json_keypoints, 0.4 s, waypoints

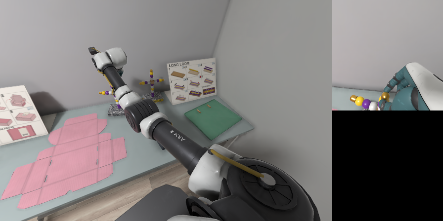R 788 -146 265, 22 40 -89, 87 -49 0, 5, tips 15 32 124, 16 61 125, 7 44 65, -9 41 58, -21 39 52. Base. Head -35 41. Camera 95 -51 628, 56 -43 -70, -58 -81 4
{"arm": {"points": [762.0, -193.8, 372.2, 777.6, -140.0, 265.4, 799.2, -152.1, 265.3], "thumb": [14.7, 32.4, 123.8], "index": [15.6, 60.5, 124.7], "middle": [6.5, 43.8, 65.4], "ring": [-9.4, 40.6, 57.6], "little": [-21.0, 39.5, 52.4]}, "base": [0.0, 0.0, 0.000], "head": [-0.619, 0.721]}

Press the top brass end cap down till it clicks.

{"arm": {"points": [760.9, -194.5, 375.5, 772.2, -138.2, 268.6, 802.8, -155.4, 268.6], "thumb": [14.6, 22.0, 123.9], "index": [15.1, 71.0, 124.7], "middle": [6.5, 43.8, 67.6], "ring": [-9.4, 39.9, 59.6], "little": [-21.2, 39.5, 54.4]}, "base": [0.0, -0.1, 0.000], "head": [-0.621, 0.722]}
